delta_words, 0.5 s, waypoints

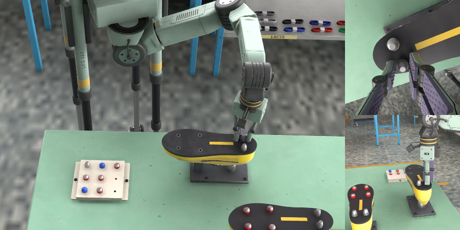R 255 1302 1058, 0 100 0, -92 0 38, 21. Base. Camera 1460, 3 76 65, 100 -4 0

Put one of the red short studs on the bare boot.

R left 74 up 42 near 5 ccw 15 open 4 B500500500
